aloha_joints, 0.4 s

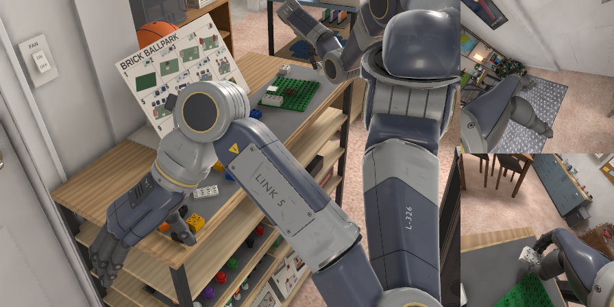R joints 55 44 -5 55 -33 -107 99, 279 -651 66, 0 0 -100, -93 -37 0, 26, tips 15 26 124, 23 66 125, 6 67 125, -10 43 56, -22 42 51. L joints 85 71 -61 119 53 -102 49, 402 410 296, 0 0 -100, -82 -57 0, 96, tips 15 12 123, 21 -106 124, 4 -106 125, -13 -107 122, -28 -104 102. Torso joints 687. Base. Camera 144 747 755, 27 -75 -60, -96 -28 -9
[1.488, 1.239, -1.067, 2.079, 0.919, -1.778, 0.849, 1.00, 0.015, 0.012, 0.123, 0.021, -0.106, 0.124, 0.004, -0.106, 0.125, -0.013, -0.107, 0.122, -0.028, -0.104, 0.102, 0.957, 0.760, -0.091, 0.956, -0.582, -1.867, 1.735, 0.27, 0.015, 0.026, 0.124, 0.023, 0.066, 0.125, 0.006, 0.067, 0.125, -0.010, 0.043, 0.056, -0.022, 0.042, 0.051, 0.687, 0.000, 0.000, 0.000]

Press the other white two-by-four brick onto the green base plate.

[1.489, 1.238, -1.067, 2.079, 0.919, -1.778, 0.849, 1.00, 0.015, 0.012, 0.123, 0.021, -0.106, 0.124, 0.004, -0.106, 0.125, -0.013, -0.107, 0.122, -0.028, -0.104, 0.102, 0.931, 0.691, -0.157, 1.085, -0.562, -1.784, 1.527, 0.12, 0.017, 0.048, 0.117, 0.022, 0.054, 0.121, 0.006, 0.056, 0.121, -0.010, 0.044, 0.056, -0.021, 0.042, 0.051, 0.687, 0.000, 0.000, 0.000]
